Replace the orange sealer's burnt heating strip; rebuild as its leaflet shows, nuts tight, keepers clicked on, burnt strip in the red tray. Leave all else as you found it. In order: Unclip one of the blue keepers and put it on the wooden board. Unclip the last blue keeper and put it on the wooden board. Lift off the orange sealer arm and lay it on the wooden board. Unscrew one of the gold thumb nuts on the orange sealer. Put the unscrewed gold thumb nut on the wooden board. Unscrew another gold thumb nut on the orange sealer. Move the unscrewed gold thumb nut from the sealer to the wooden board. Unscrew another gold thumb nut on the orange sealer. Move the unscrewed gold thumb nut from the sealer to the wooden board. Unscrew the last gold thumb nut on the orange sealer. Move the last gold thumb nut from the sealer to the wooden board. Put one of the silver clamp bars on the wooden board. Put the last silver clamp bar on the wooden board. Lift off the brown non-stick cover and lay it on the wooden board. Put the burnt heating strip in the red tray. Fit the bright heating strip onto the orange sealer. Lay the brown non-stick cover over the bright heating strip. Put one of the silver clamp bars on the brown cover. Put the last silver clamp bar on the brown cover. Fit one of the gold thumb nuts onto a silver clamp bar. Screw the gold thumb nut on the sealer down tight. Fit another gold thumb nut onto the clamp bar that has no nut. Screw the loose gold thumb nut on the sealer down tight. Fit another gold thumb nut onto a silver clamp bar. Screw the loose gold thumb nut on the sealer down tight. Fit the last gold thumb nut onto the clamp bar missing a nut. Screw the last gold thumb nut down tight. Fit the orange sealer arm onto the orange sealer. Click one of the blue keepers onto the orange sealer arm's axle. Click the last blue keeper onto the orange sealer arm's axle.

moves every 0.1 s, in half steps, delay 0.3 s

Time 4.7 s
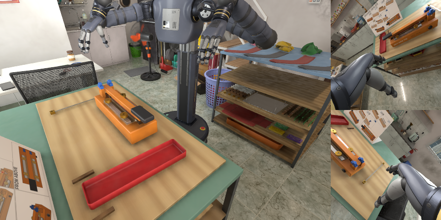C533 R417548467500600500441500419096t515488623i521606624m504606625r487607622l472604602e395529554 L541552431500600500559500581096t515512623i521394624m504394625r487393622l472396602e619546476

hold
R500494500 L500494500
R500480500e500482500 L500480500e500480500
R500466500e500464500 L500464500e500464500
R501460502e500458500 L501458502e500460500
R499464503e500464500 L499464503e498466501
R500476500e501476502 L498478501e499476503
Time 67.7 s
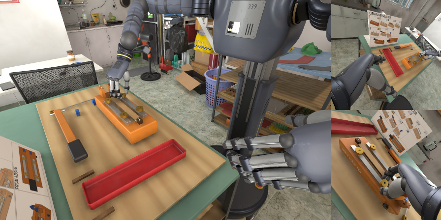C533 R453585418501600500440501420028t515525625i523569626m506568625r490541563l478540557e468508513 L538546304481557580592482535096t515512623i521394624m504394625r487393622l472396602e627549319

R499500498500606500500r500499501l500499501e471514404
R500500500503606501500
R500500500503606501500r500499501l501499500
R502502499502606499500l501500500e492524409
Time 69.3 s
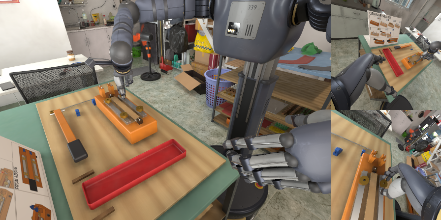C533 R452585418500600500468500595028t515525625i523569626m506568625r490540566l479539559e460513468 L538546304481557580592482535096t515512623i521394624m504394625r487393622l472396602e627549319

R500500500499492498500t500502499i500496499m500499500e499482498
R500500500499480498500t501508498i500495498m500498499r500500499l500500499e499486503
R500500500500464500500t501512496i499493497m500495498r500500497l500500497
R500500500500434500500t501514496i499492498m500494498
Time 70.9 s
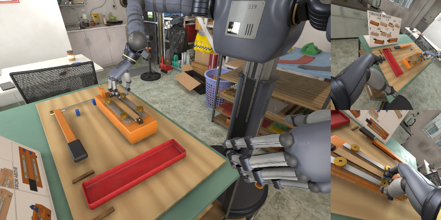C533 R452585418500600501429501430018t515530624i524563626m507564625r490541558l479540552e467501509 L538546304481557580592482535096t515512623i521394624m504394625r487393622l472396602e627549319

R500500500500458500500
R500500500500458500500e497472481
R500500500500460500500e497492490
R500500500500462500500e498520505
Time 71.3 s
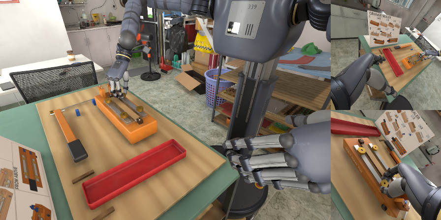C533 R452585418500600500464500407018t515530624i524562626m507564625r490542556l478541551e468495509 L538546304481557580592482535096t515512623i521394624m504394625r487393622l472396602e626549319

R500500500500460500500
R500500500500460500500e498540505
R500500500500460500500e499542507
R500500500500450500500e495548498
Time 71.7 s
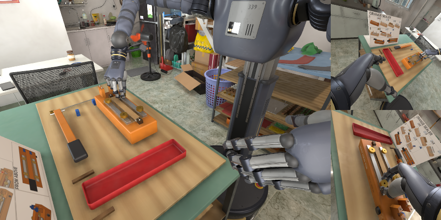C533 R452585418500600500494500400018t515530624i524562626m507564625r490542556l478542551e467497509 L538546304481557580592482535096t515512623i521394624m504394625r487393622l472396602e627549319

R500500500500428500500e489552476 Le503494501
R500500500500412500500
R500500500500402500500
R500500500500396500500 L499500498
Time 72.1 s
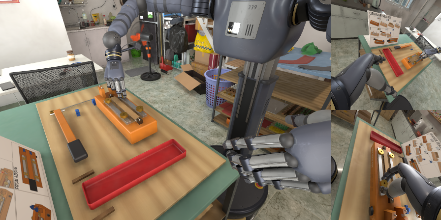C533 R452585418500600501530500405018t516530624i525563626m507564625r490542556l478542551e466508508 L538545304481557580592482535096t515512623i521394624m504394625r487393622l472396602e627548319

R500500500500394500500e479510407
R500500500500404500500
R502500499501442502500
hold
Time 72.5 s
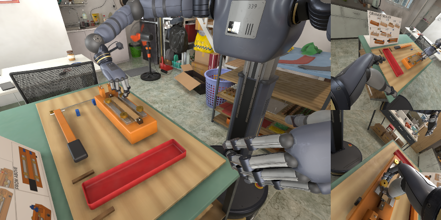C533 R452585418500600500587500451018t516530624i525562626m507564625r490542556l478542551e461512491 L538546304481557580592482535096t515512623i521394624m504394625r487393622l472396602e627549319

Rt498513496i498493497r500501500
R500500500
Rt499509498i499495499m500497499
R500500500500504500500t501503499i500499500m500499499r500499500
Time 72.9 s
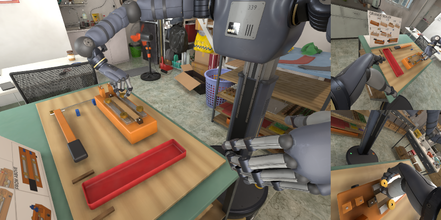C533 R452585418500600499599500485018t516529624i524562626m507563625r490542556l478542551e460513484 L538546304481557580592482535096t515512623i521394624m504394625r487393622l472396602e626549318

R500500500500516500500t501499500i500501500m500501500
R500500500500554500500t501498500i500502500m500502500e505494543
R500500500500590500500t501497500i500504500m500503500
R499500503500604500500t501497500i500504500m500504500
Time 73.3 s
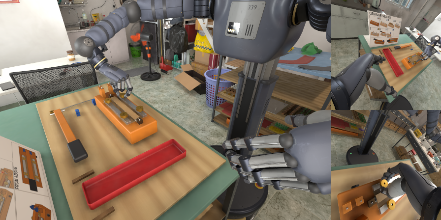C533 R452585418500600500598500482020t515528624i524563626m507564625r490542556l478542551e460513486 L538546304481557580592482535096t515512623i521394624m504394625r487393622l472396602e627549318

R500502504500604500500t501497500e523486590
R500500500500596500500t500499500i500503500r500499502l500499502
R500498500500586500500t499500500r500499503l500499503e521474557 Le497504499
R500498500498574501500t499501500i499500500r500499507l501497504
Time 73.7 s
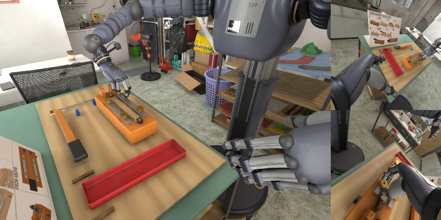C533 R452585418500600501567500426028t516525624i524567626m507568625r490542556l478542551e464510503 L538546304481557580592482535096t515512623i521394624m504394625r487393622l472396602e627549319

R501500502498562501500l501499505
R501500502500554500500
R500500500500550500500r500500502l500500503e504478507
R502500499500550500500r500500502
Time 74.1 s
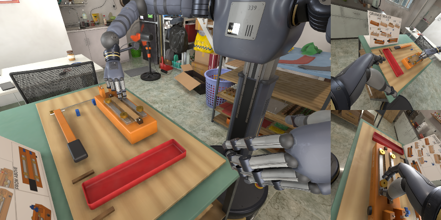C533 R452585418500600500511500401029t516524624i524569626m507569625r490540561l478539555e468506512 L538546304481557580592482535096t515512623i521394624m504394625r487393622l472396602e626549318

R502500499500552500500r500500502l500500502
R500500500500554500500r500500502
R499498498500556500500
R498500501500564500500
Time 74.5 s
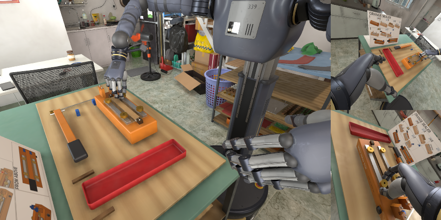C533 R453585418500600500472501404029t515525624i523569626m507569625r490540565l478539558e469504513 L538546304481557580592482535096t515512623i521394624m504394625r487393622l472396602e626549319

R499500498501578502500e483512468
R499498498501590502500
R499498498500598500500e472508422
R499500498500604500500
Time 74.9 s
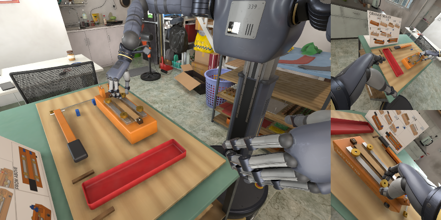C533 R452585418501600500432501427029t515525624i523569626m507569625r490540566l478539560e467507510 L538546304481557580592482535096t515512623i521394624m504394625r487393622l472396602e626549319

R500502500503606501500
R502502499503606501500e482518399
R502500499502606499500
R500500500502608499500e496522420
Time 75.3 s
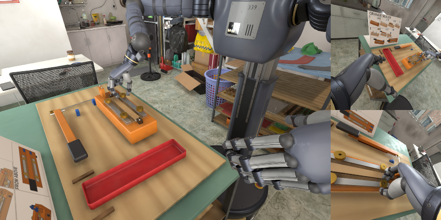C533 R452585418500600499400500494029t515525624i523569626m507569625r490540566l478539560e461510492 L538546304481557580592482535096t515512623i521394624m504394625r487393622l472396602e626549319

R503502501502608499500e499516428
R503502501502600499500e501490434
R502500499503574496500e501476452
R499496498501544497500e501478472
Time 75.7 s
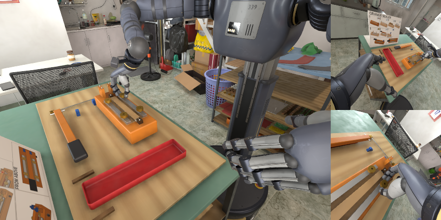C533 R452585418499600499427500569029t515525624i523568626m507569625r490540566l478539560e460514475 L538546304481557580592482535096t515512623i521394624m504394625r487393622l472396602e626549319

R500498500500520500500
R501498502500506500500
hold
hold
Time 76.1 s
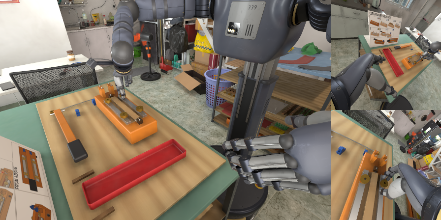C533 R452585418500600500467500594029t515525624i523568626m507569625r490540566l478539560e460511468 L538546304481557580592482535096t515512623i521394624m504394625r487393622l472396602e626549319

Rt500505500i500493500m500495500
Re500486496
R500500500500498500500t500505500i500493499m500495500
R500500500500492500500t499500500i500498499m500495500e500486496
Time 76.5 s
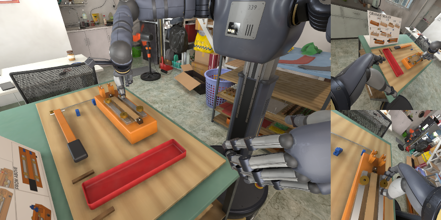C533 R452585418500600500468500595026t515526625i524567626m507568625r490540566l478539560e460511468 L538546304481557580592482535096t515512623i521394624m504394625r487393622l472396602e626549319

R500500500500480500500t500503499i500496499m500498499e499486503
R500500500500462500500t500509497i499494498m500498498r500500498l501500499
R499500498500434500500t501511497i499493498m500498498r500500497l501500497
R500500500500408500500m500497499r500500497
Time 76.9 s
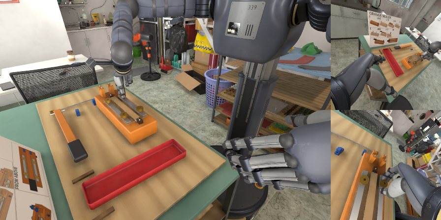C533 R452585418500600500461500592021t515527625i524564626m507563626r490540566l478539560e460507467 L538546304481557580592482535096t515512623i521394624m504394625r487393622l472396602e626549319

R500498500500396500500i499493498r500500497l501500497
R500498500500394500500t501511497i499492498m499496499r500500497
R500500500500394500500t501513497m499495498r500500497l500500498e506480583
R500500500499396498500i499491498r500500497l500500498
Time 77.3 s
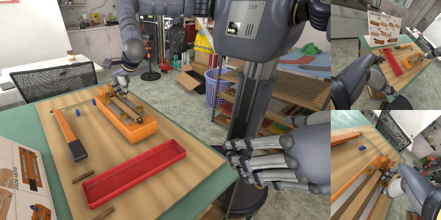C533 R452585418500600500414500551019t515529624i524563626m507563625r490540563l479539556e460504477 L538546304481557580592482535096t515512623i521394624m504394625r487393622l472396602e626549319

R502500499499396498500l500500498e521508609
R500500500498396501500r500501497l500501498
R499500503498402501500l500501498
R501500502499408498500
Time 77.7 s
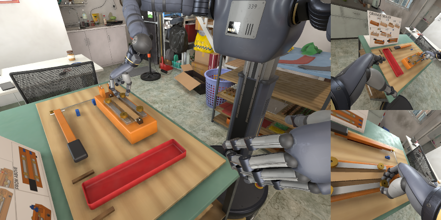C533 R452585418501600501404501472018t515529624i525562626m506563625r490540559l479540554e462502497 L538546304481557580592482535096t515512623i521394624m504394625r487393622l472396602e626549319

R500500500499422498500 L502500499
R500500500499442498500r499501499l500501499
R499500503500452500500 L500500500
R499500503500454500500
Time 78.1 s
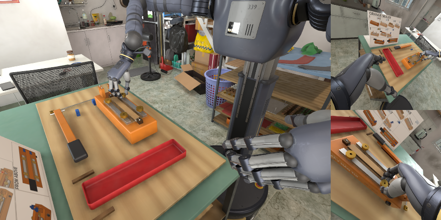C533 R452585418500600501444501417018t515529624i525562626m505563625r490541557l479541552e468502511 L538546304481557580592482535096t515512623i521394624m504394625r487393622l472396602e626549319

R498500501500454500500i497491497r500502499
R498500501500456500500e498500496
R498500501500456500500e499524503
R498500501500454500500
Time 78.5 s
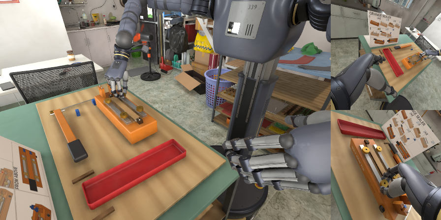C533 R452585418500600500477501403018t516529624i525562626m505563625r490542556l478542551e468498511 L538546304481557580592482535096t515512623i521394624m504394625r487393622l472396602e626549319

R500500500500454500500e496534497
R500500500500446500500e494546494 Le498500501
R498500501500428500500e490550478 Le499500503
R498500501500412500500
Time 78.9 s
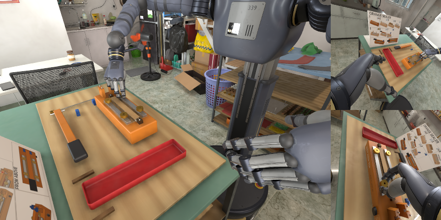C533 R452585418500600500511500401018t516529624i524563626m505562625r490543556l478542551e467504511 L538546304481557580592482535096t515512623i521394624m504394625r487393622l472396602e626549318

R500500500500402500500
R500500500500396500500
R500500500500394500500e476508401
R500500500502400499500t498512496m501496499
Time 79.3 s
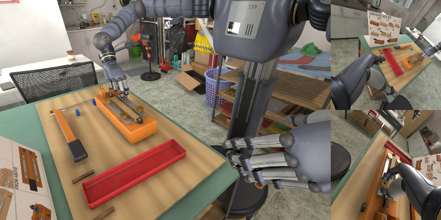C533 R452585418500600500567500426018t516529624i524563626m505562625r490543556l478542551e464512502 L538546304481557580592482535096t515512623i521394624m504394625r487393622l472396602e626549319

R500500500502438499500
R500500500503478501500
L501498502
hold
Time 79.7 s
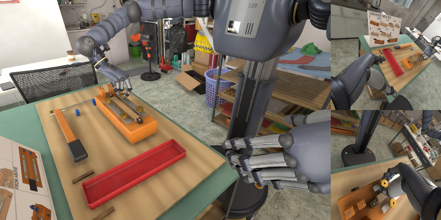C533 R452585418501600499598499483018t516529624i524563626m506562625r490543556l478542551e460514485 L538546304481557580592482535096t515512623i521394624m504394625r487393622l472396602e626549319

Rt499510498i499493498m500497499
R499500498500502500500t500503499i500498499m500499499
R500500500500512500500t500499500i500501500m500501500
R500500500500550500500t500498500i499502500m500502500
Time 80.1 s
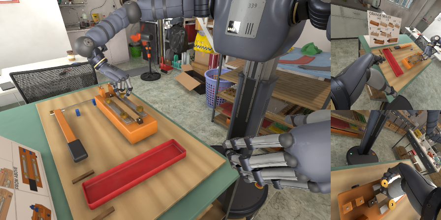C533 R452585418500600500599500485018t515529624i524563626m506562625r490543556l478542551e460514484 L538546304481557580592482535096t515512623i521394624m504394625r487393622l472396602e626549319

R500500500501588502500t500497500i499503500m500503500e511494576
R499500503500602500500t500497500i500504500m500504500
R502500504498604501500e523484590
R501500502498596501500t501500500i500503500m500502500r500498504l500499503
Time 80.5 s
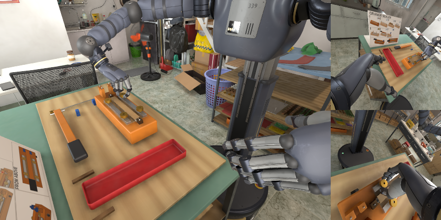C533 R452585418500600501587501450023t515526624i524565626m506565625r490543556l478542551e462513493 L538546304481557580592482535096t515512623i521394624m504394625r487393622l472396602e626549319

R500498500498588501500t500501500r500499503e521474559
R500498500500578500500m500501500r500498507l501498506
R502500499500564500500i500500499r500499504
R503500501500556500500r500500504l500500503
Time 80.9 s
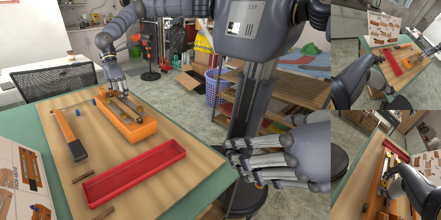C533 R452585418500600501531501405028t516525624i524569626m506568625r490542559l478541553e467509509 L538546304481557580592482535096t515512623i521394624m504394625r487393622l472396602e626549319

R501500502500554500500r500500502l500500502e506482511
R500500500500554500500r500500502
R502500499498554501500
R500500500500556500500r500499501l501500501
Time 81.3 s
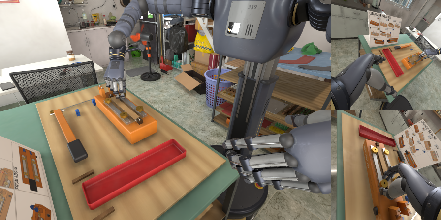C533 R452585418500600501486501401028t515525624i524569625m506568625r490541564l478540558e469505513 L538546304481557580592482535096t515512623i521394624m504394625r487393622l472396602e626549319

R498500501500556500500r500499501
R500500500500566500500
R499500498500582500500r500500501e482508462
R499498498501592502500
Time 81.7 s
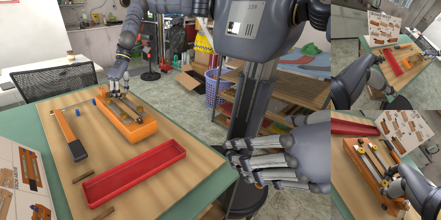C533 R452585418500600501447501415028t515525624i524569625m506568625r490540565l479539559e469507514 L538546304481557580592482535096t515512623i521394624m504394625r487393622l472396602e626549319

R499498498501600502500
R499500498500604500500e472516406
R500502500500606500500
R500502500503608501500e482520400
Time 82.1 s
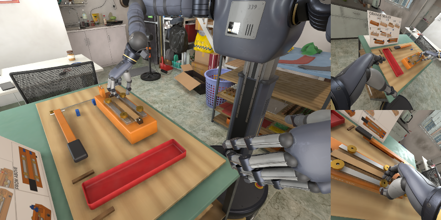C533 R452584418500600500405500468028t515525624i524569625m506568625r490540566l479539559e464510502 L538546304481557580592482535096t515512623i521394624m504394625r487393622l472396602e626549319

R502502499504608498500
R502500499504606498500e496522418
R503502501504606498500e499504423
R503500501502596499500e500476436
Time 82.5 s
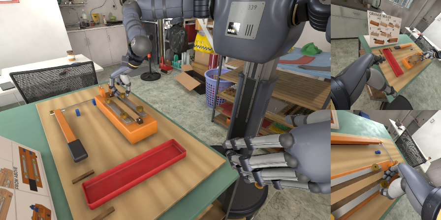C533 R452585418500600499412500547028t515525624i524569625m506568625r490540566l479539559e460514482 L538546304481557580592482535096t515512623i521394624m504394625r487393622l472396602e626549319

R502496499502568499500e500470454
R502496499502540499500e501482477
hold
R498500501499504498500
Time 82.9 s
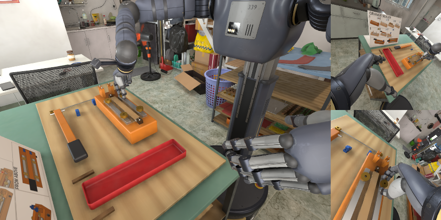C533 R452585418499600500461500592028t515525624i524569625m506568625r490540566l479539559e460512469 L538546304481557580592482535096t515512623i521394624m504394625r487393622l472396602e626549319

hold
R500500500
Rt500505500i500496500m500496500
R500498500e500488496
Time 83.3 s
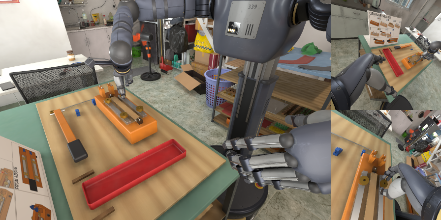C533 R452585418500600500468500595028t515525624i524569625m506568625r490540566l479539559e460511468 L538546304481557580592482535096t515512623i521394624m504394625r487393622l472396602e626549319

R500498500500498500500i500496500m500496500e500482496
R501498502500496500500t500499500i500496500m500496500e500486496
R501498502500490500500i500496500m500495500e499484498
R500500500500476500500t500502499i500501500m500499500
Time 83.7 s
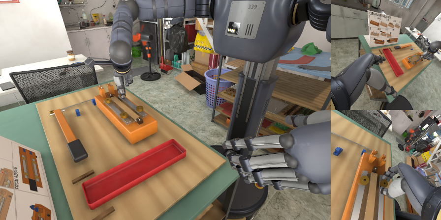C533 R452584418500600500468500595022t515528625i524565625m506565625r490540566l479539559e460509467 L538546304481557580592482535096t515512623i521394624m504394625r487393622l472396602e626549319

R500500500500454500500t500509498i500500499m500499499r500500499l500500499
R500500500500424500500t500513497i499497499m500497498r500500497l500500497
R500500500500404500500t500508498i499497499m500498498
R498498501498396501500t500508498i499496499m500497499r500500497l501500497
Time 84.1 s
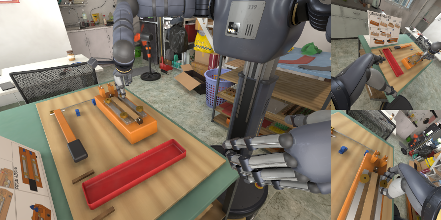C533 R452584418500600500449500586021t516528624i524565625m506563625r490540566l479539559e460507469 L538546304481557580592482535096t515512623i521394624m504394625r487393622l472396602e626549319

R498498501498394501500t500509498i500495499m500496499r500500497l501501498
R498498501500396500500t500510498m500496499r500500497l501501498e509482584
R500500500500396500500t500512497i499495499m500496498r500500497l500500498
R500500500499394498500t500513497i499495499m500496498r500500497l500500498e524510612
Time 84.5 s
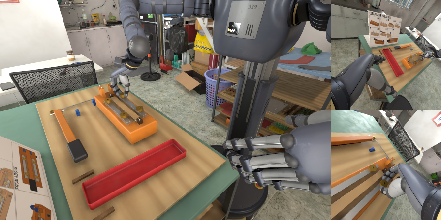C533 R452584418500600500403500526019t515529624i523564625m506563625r490540562l479540556e460503483 L538546304481557580592482535096t515512623i521394624m504394625r487393622l472396602e626549319

R500500500497396499500l500500498
R498500501498404501500t501510497r500501498l500501498
R500500500500412500500t501511497i499494498m500495498
R499500498500428500500r500501498l500501499
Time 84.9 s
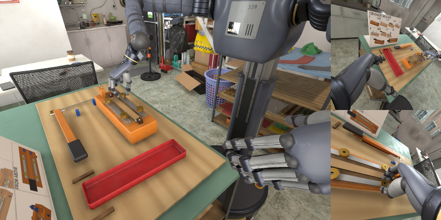C533 R453584418501600500414501449019t515530624i524564625m506563625r490540559l479540553e465503505 L538546304481557580592482535096t515512623i521394624m504394625r487393622l472396602e626549319

R499500498497444499500r499501499l500501499
R500500500499452498500t500510498i499495499m500496499
R500500500500454500500t500508498i500496499m500497499r500501499
R500500500500454500500r500502499
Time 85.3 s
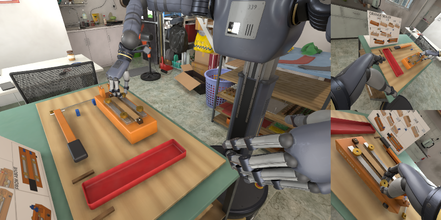C533 R452584418500600500455500411019t515529624i523564625m506563625r490541557l478541551e468501512 L538546304481557580592482535096t515512623i521394624m504394625r487393622l472396602e626549319

R500500500500454500500e498508496
R500500500500454500500e498530501
R500500500500452500500e497538504
R500500500500450500500
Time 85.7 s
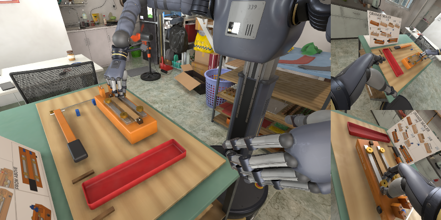C533 R452584418500600501488501401019t515529624i524564625m506563625r490543556l478542551e468500511 L538546304481557580592482535096t515512623i521394624m504394625r487393622l472396602e626549319

R500500500500438500500e491542484 Le503498501
R500500500498420501500
R500500500499406498500t500510498i499495499
R499500498500398500500t501511497i499494498m500495498
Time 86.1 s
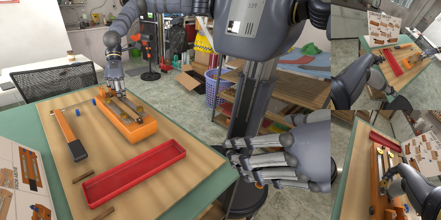C533 R452584418500600501529501404019t515529624i524564625m506563625r490543556l478542551e467508510 L538546304481557580592482535096t515512623i521394624m504394625r487393622l472396602e626549319

R501500497500394500500t501512497
R500500500500394500500e481506406 L500500500
R500500500500418500500 L502500499
R502498499503460501500
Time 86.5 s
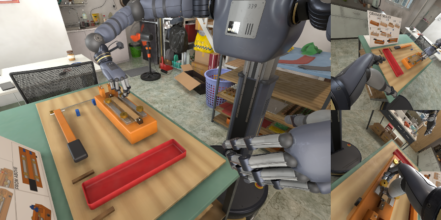C533 R452584418500600500587500450019t515530624i524564625m506563625r490543556l478542551e462514494 L538546304481557580592482535096t515512623i521394624m504394625r487393622l472396602e626549319

hold
hold
hold
hold
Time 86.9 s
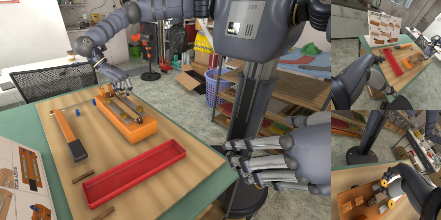C533 R452584418501600500599499485019t515529624i524564625m506563625r490543556l478542551e460514484 L538546304481557580592482535096t515512623i521394624m504394625r487393622l472396602e626549319

R500498500
R500494500
R501490502
R501490502t501508498i499496499m500498499
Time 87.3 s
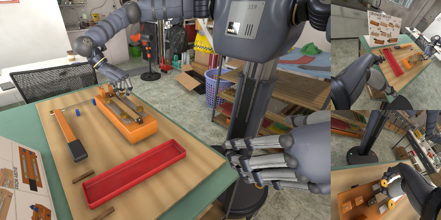C533 R452584418501600500599499485019t515529624i524564625m506563625r490543556l478542551e460514484 L538546304481557580592482535096t515512623i521394624m504394625r487393622l472396602e626549319

R500490500
R500490500
R500492500m500497499
R500496500
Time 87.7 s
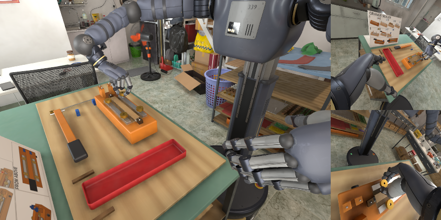C533 R452582418500600500599500485019t515529624i524564625m506564625r490543556l478542551e460513484 L538546304481557580592482535096t515512623i521394624m504394625r487393622l472396602e626549319

R500498500
hold
hold
hold
hold
